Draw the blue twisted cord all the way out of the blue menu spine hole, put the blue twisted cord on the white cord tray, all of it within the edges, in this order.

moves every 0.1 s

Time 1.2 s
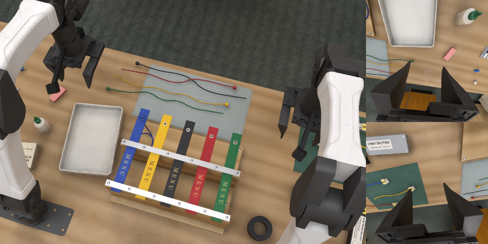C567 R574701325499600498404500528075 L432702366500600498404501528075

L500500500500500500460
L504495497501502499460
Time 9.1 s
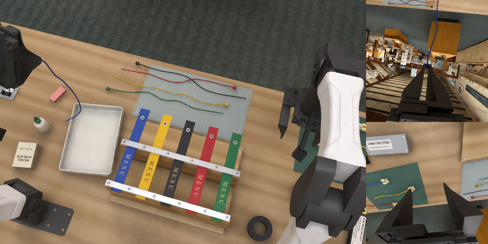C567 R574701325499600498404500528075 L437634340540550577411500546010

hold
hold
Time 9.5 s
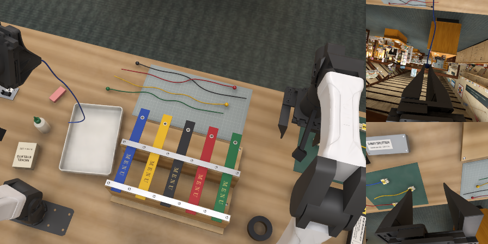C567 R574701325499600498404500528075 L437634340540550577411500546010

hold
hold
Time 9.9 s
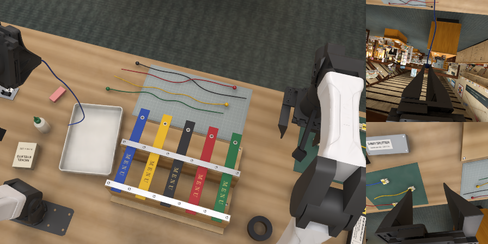C567 R574701325499600498404500528075 L437634340540550577411500546010

hold
hold
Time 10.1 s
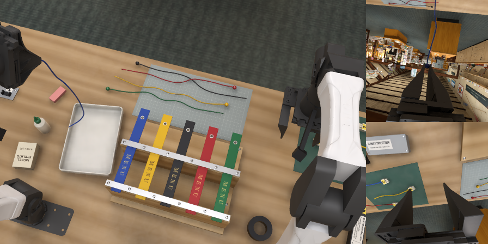C567 R574701325499600498404500528075 L437634340540550577411500546010

hold
hold
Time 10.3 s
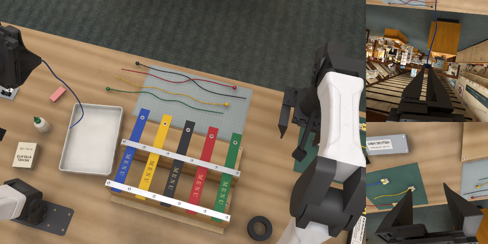C567 R574701325499600498404500528075 L437634340540550577411500546010

hold
hold
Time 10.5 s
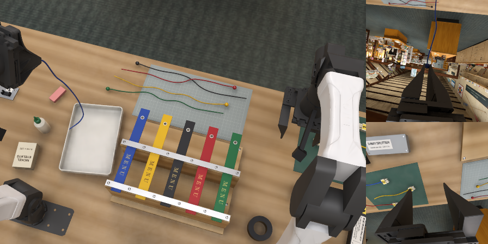C567 R574701325499600498404500528075 L437634340540550577411500546010

hold
hold
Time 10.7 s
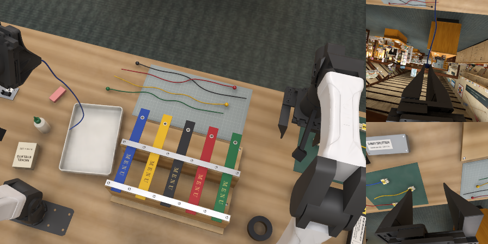C567 R574701325499600498404500528075 L437634340540550577411500546010

hold
hold
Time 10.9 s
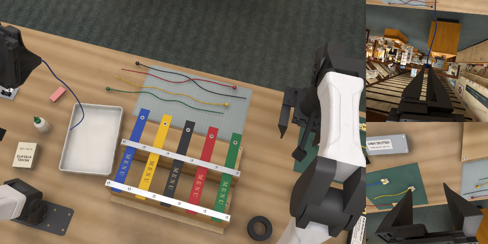C567 R574701325499600498404500528075 L437634340540550577411500546010

hold
hold
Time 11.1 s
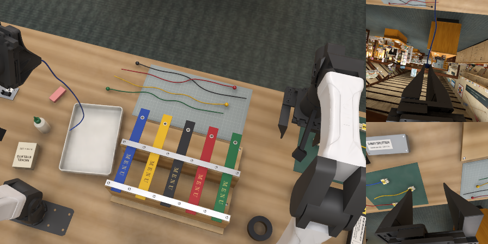C567 R574701325499600498404500528075 L437634340540550577411500546010

hold
hold
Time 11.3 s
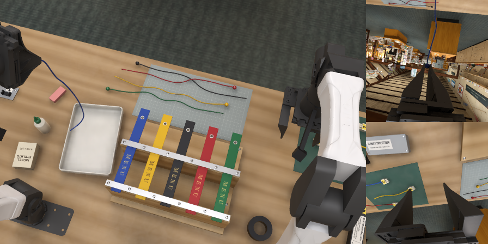C567 R574701325499600498404500528075 L437634340540550577411500546010

hold
hold
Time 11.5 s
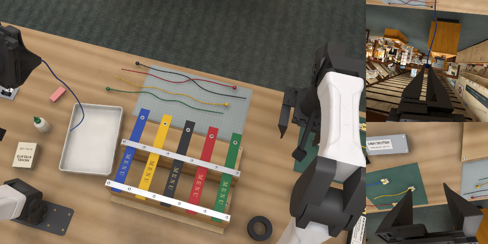C567 R574701325499600498404500528075 L437634340540550577411500546010

hold
hold
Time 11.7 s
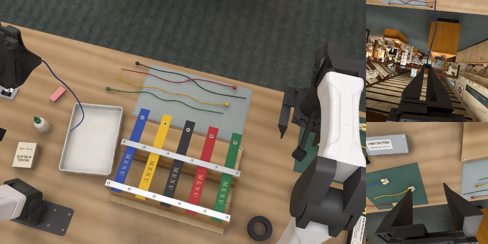C567 R574701325499600498404500528075 L437634340540550577411500546010

L499513500496500502500
L499525501492500504500
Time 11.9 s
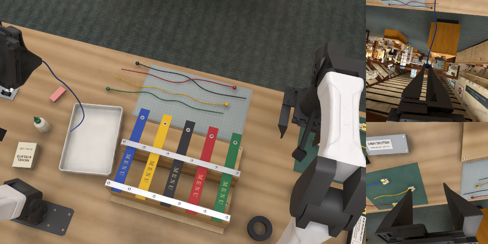C567 R574701325499600498404500528075 L437636341539551576411500546010

L499539501487500507500
L499547501485500508500
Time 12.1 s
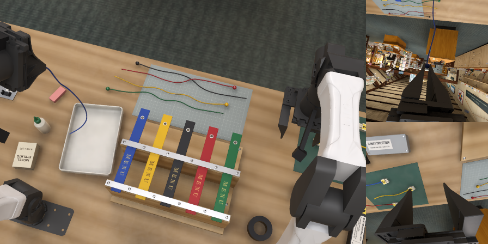C567 R574701325499600498404500528075 L437642341537559572411500546010

L500554501483500509500
L500557500482500509500
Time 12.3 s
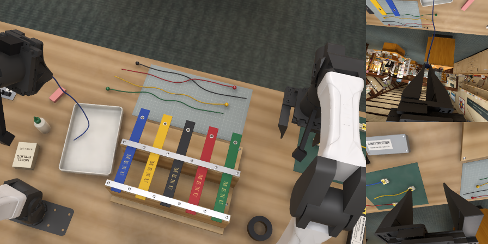C567 R574701325499600498404500528075 L437651341534567566411500546010

L499558499481500510500
L499558498480501510500
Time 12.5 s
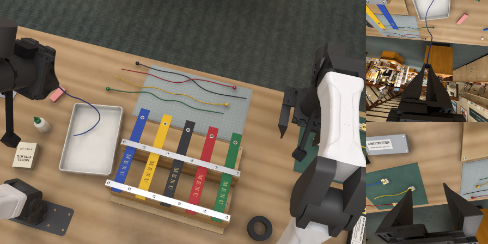C567 R574701325499600498404500528075 L437661341530576558411500546010

L501558497480501510500
L504558496480502510500
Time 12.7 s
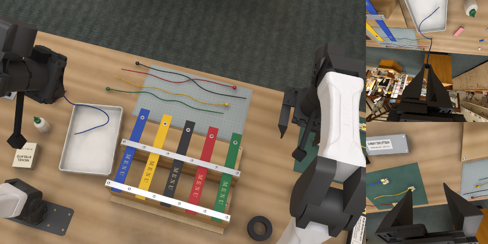C567 R574701325499600498404500528075 L437671341525584548412500547010

L505558494481503511500
L507558492481505511500
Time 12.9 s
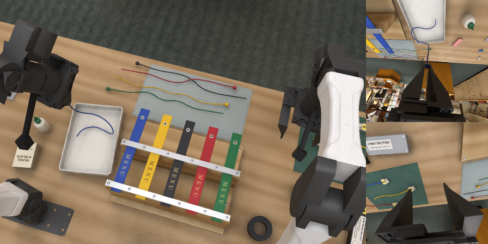C567 R574701325499600498404500528075 L438681340521590538413500548010

L507557490481505511500
L506556490482505511500
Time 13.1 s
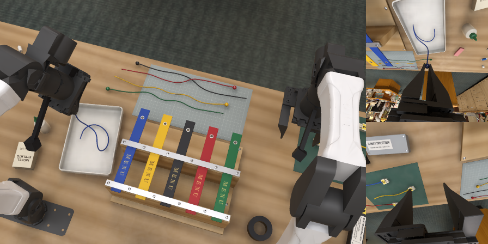C567 R574701325499600498404500528075 L439690338516595527414500551010

L505556489484505510500
L505557488487505508500
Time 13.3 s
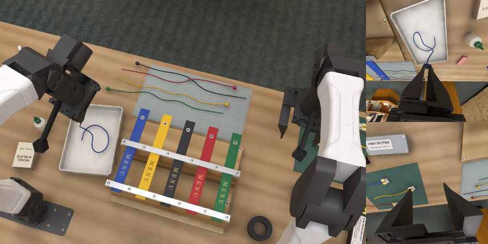C567 R574701325499600498404500528075 L440700337511598518416500554010

L503556487489505507500
L502554485490505507500
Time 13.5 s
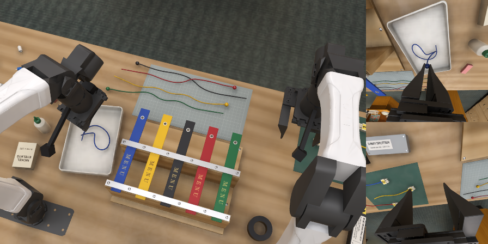C567 R574701325499600498404500528075 L441709335508599512417500556010

L501549485491505507500
L501543484492505506500
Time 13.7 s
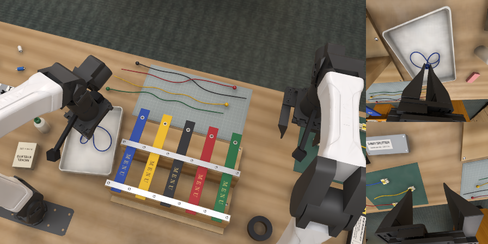C567 R574701325499600498404500528075 L441717332505600506419500558010

L501534487494505504500
L500526490496504504500
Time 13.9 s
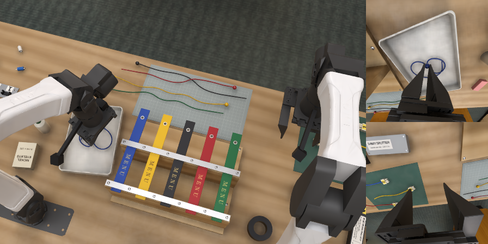C567 R574701325499600498404500528075 L441723330502600503420500561010

L500515494
L500508496
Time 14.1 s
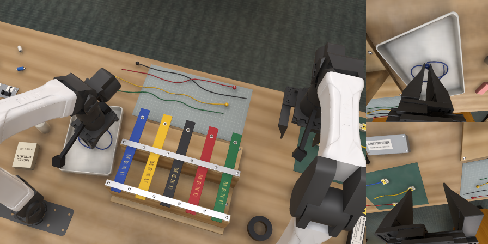C567 R574701325499600498404500528075 L442725329501600502421500562010

hold
hold
hold
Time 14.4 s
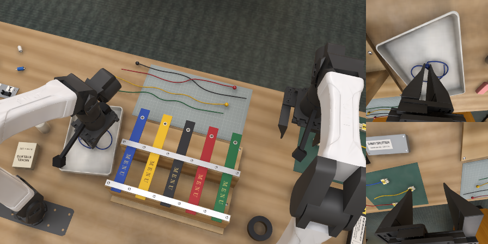C567 R574701325499600498404500528075 L442725329501600502421500562010

hold
hold
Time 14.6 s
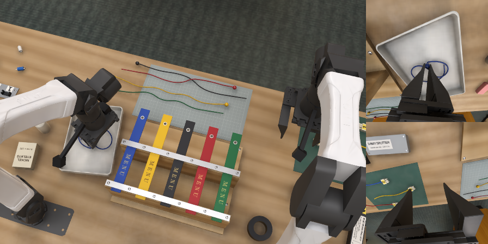C567 R574701325499600498404500528075 L442725329501600502421500562010

hold
hold
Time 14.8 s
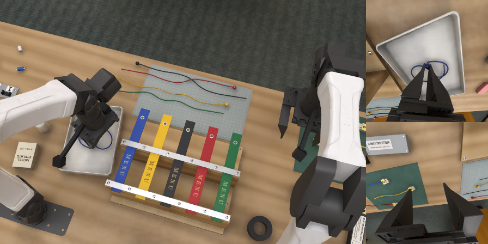C567 R574701325499600498404500528075 L442725329501600502421500562010

hold
L499503497499500501522
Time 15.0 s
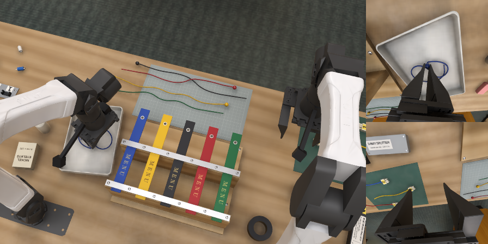C567 R574701325499600498404500528075 L442725329501600502421500562010

hold
L498503498
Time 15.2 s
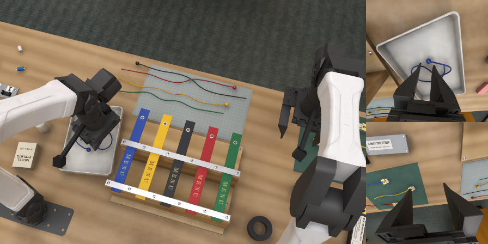C567 R574701325499600498404500528075 L442725329501600502421500562032

L498503498
hold
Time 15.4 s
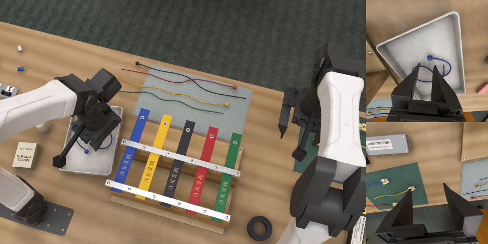C567 R574701325499600498404500528075 L442725329501600502422500562032

hold
hold
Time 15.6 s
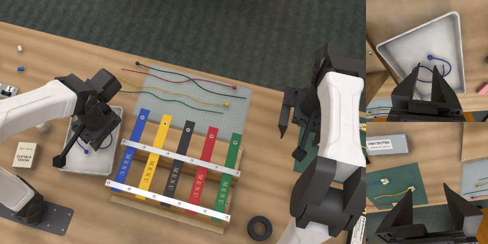C567 R574701325499600498404500528075 L442725329501600502421500562032

hold
hold
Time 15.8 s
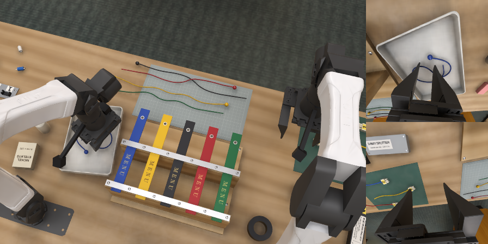C567 R574701325499600498404500528075 L442725329501600502421500562032

L498488499500500500500
L498472501501500499500
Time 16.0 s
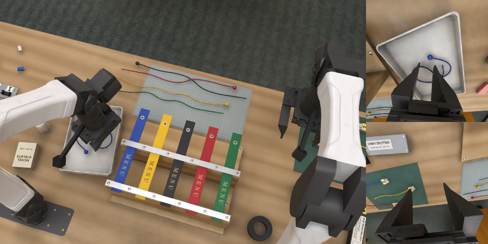C567 R574701325499600498404500528075 L441723329501600502421500562032

L498452508503500497500
L499440516505500495500
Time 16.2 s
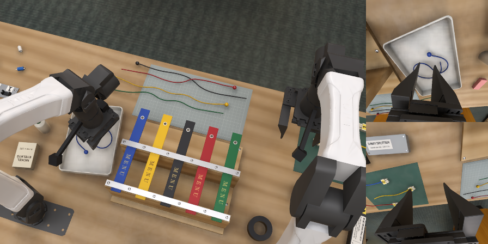C567 R575701325499600498404500528075 L441718330502600503422500562032

L496437525506500495500
L493442529506500496500
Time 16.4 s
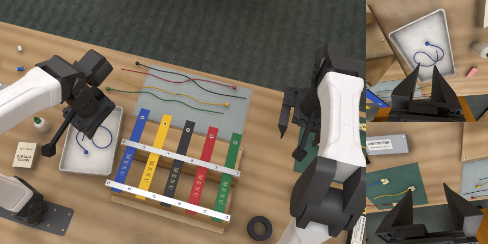C567 R574701325499600498404500528075 L441707334505600506421500562032

L492455528505500497500
L493468524503500497500
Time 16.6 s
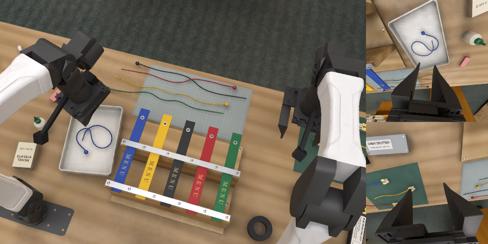C567 R574701325499600498404500528075 L439698339507599510421499562032

L496483515
hold
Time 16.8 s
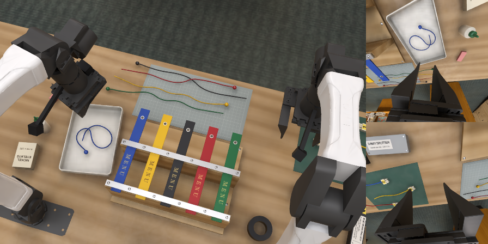C567 R574701325499600498404500528075 L439695342508599511421500562032

L499497503500500500500
L500499501
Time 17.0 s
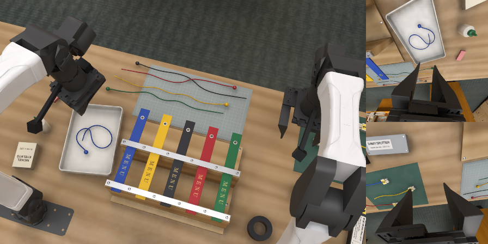C567 R574701325499600498404500528075 L438694342508599511421500562032

hold
hold
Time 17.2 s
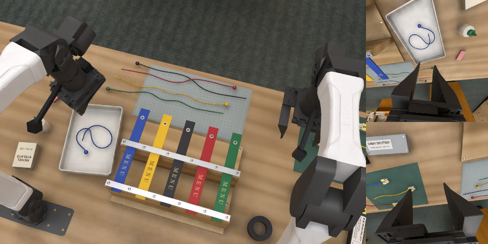C567 R574701325499600498404500528075 L438694342508599511421500562032

hold
hold
